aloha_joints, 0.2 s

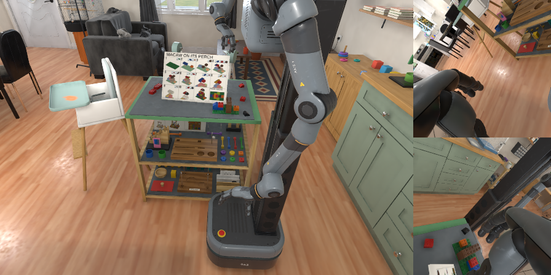R joints 2 126 -74 101 -29 66 1, 156 -525 1133, 1 0 -100, -58 81 -1, 59, tips 17 9 124, 27 84 125, 6 84 125, -13 40 66. L joints -28 23 -46 55 42 30 -40, 111 261 686, 20 14 -97, -85 52 -10, 96, tips 17 13 122, 29 -106 123, 6 -107 125, -18 -107 121. Torso joints 921. Base. Camera 228 914 1520, 2 -81 -59, -100 -4 2
[-0.488, 0.407, -0.796, 0.961, 0.735, 0.518, -0.704, 1.00, 0.017, 0.013, 0.122, 0.029, -0.106, 0.123, 0.006, -0.107, 0.125, -0.018, -0.107, 0.121, 0.035, 2.191, -1.295, 1.759, -0.512, 1.160, 0.013, 0.62, 0.017, 0.009, 0.124, 0.027, 0.084, 0.125, 0.006, 0.084, 0.125, -0.013, 0.040, 0.066, 0.921, 0.000, 0.000, 0.000]

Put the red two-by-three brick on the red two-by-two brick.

[-0.488, 0.407, -0.795, 0.963, 0.736, 0.514, -0.705, 1.00, 0.017, 0.013, 0.122, 0.029, -0.106, 0.123, 0.006, -0.107, 0.125, -0.018, -0.107, 0.121, 0.035, 2.187, -1.291, 1.755, -0.515, 1.164, 0.018, 0.62, 0.017, 0.009, 0.124, 0.027, 0.084, 0.125, 0.006, 0.084, 0.125, -0.013, 0.040, 0.066, 0.921, 0.044, 0.000, 0.000]
